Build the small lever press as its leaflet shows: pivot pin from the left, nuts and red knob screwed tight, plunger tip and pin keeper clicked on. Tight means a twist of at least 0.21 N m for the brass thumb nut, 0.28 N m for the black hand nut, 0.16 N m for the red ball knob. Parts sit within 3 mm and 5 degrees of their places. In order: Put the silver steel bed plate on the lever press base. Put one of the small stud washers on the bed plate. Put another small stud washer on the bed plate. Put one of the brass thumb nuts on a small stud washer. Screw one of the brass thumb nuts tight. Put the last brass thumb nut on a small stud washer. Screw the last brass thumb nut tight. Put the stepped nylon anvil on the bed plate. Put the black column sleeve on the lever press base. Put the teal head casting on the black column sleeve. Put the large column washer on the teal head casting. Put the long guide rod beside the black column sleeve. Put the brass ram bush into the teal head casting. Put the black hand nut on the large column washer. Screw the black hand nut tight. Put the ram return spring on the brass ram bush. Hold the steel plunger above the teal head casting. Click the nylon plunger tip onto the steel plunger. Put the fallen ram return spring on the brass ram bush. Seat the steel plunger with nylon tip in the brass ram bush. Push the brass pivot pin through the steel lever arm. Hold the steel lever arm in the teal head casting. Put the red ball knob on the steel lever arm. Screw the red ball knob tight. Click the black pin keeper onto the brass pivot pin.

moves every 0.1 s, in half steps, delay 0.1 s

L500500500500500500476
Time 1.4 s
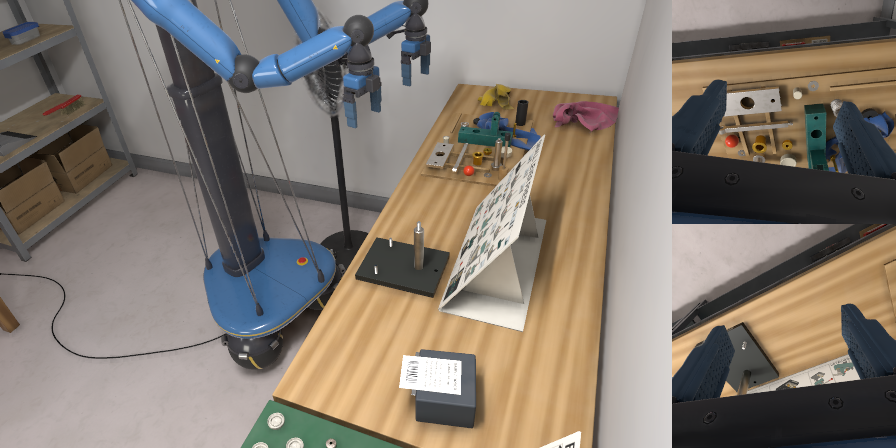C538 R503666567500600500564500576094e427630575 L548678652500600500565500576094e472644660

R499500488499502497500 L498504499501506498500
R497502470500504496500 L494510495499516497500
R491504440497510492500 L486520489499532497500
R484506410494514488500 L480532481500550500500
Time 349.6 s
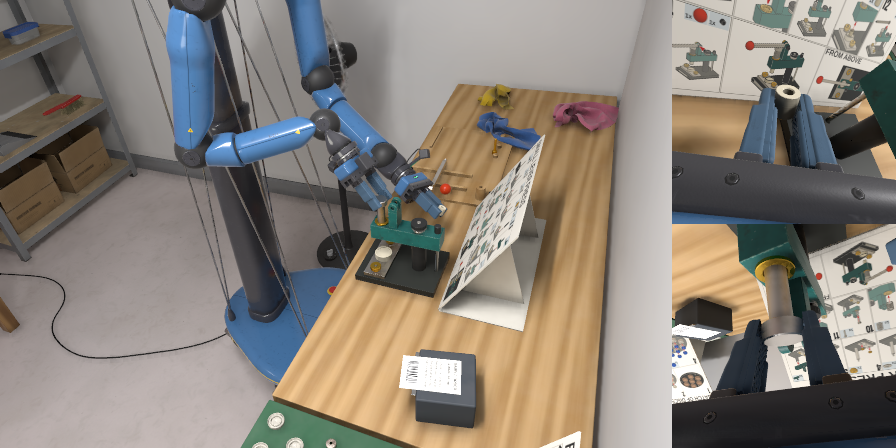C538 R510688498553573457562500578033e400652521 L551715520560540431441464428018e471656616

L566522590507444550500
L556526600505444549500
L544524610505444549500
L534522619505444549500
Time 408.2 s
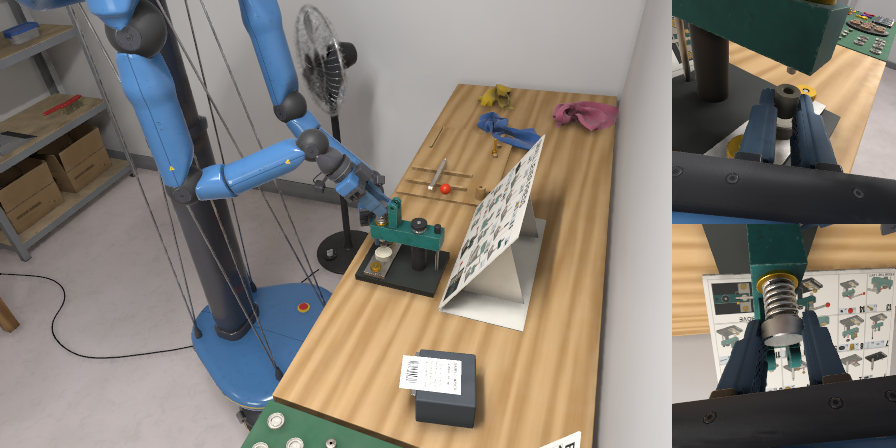C538 R511692499566575490516499599033e395666502 L509721504510511401400500490018e450665594

L503500475
L504500473
L502496481501500498500
L499492493
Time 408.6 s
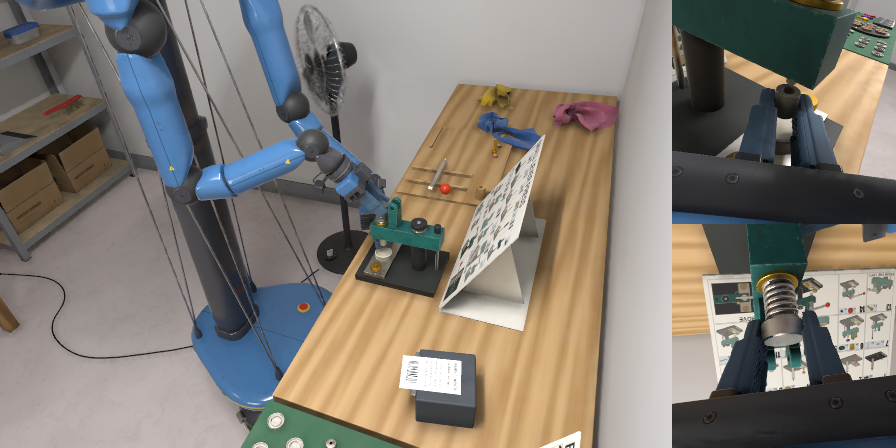C538 R511692499566575490516499599033e395666502 L510721499510511401400500490018e453664592

L500490500
L500492500
L502494501
hold
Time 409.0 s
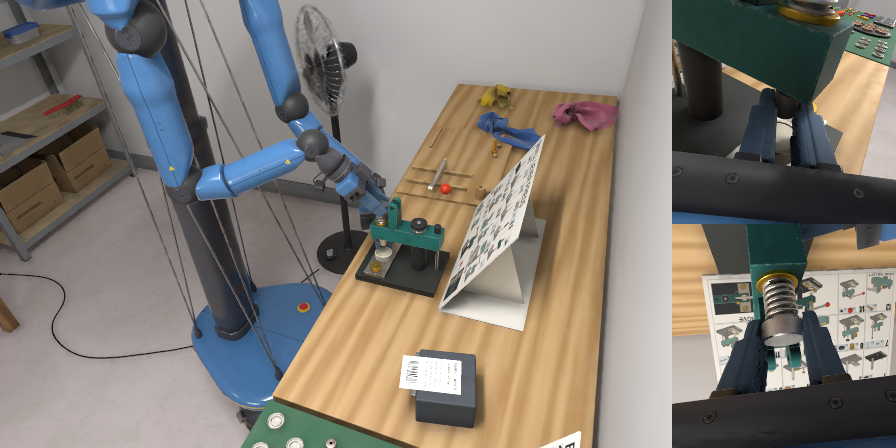C538 R511692499566575490516499599033e395666502 L510720498510512401400500490018e452665592

hold
L500496500
L500492500
L500490500
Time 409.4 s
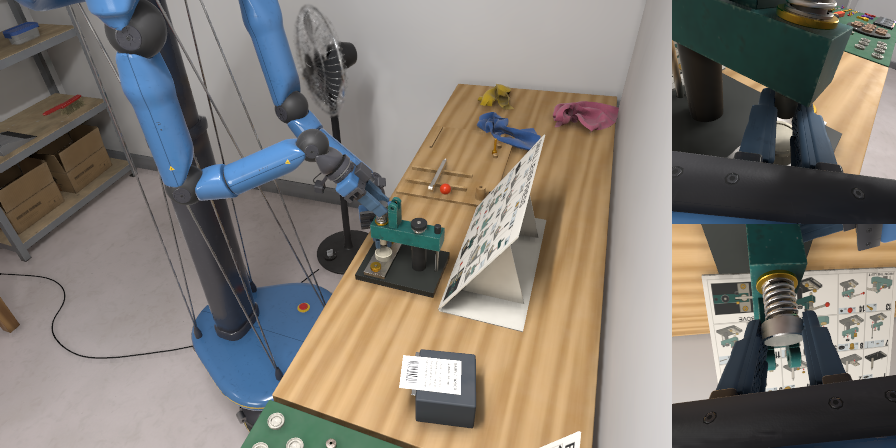C538 R511692499566575490516499599033e395666502 L510719498510512401400500490018e452665592

L503486499
hold
R498508499
L500490500
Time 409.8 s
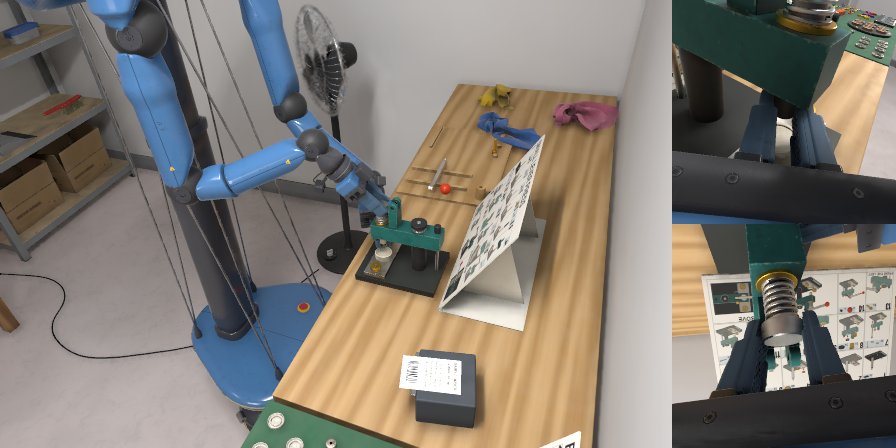C538 R511692499566575490516499599033e395666502 L510719498510513401400500490018e450665593

R498510499499500502500
hold
L500498500
L500504500
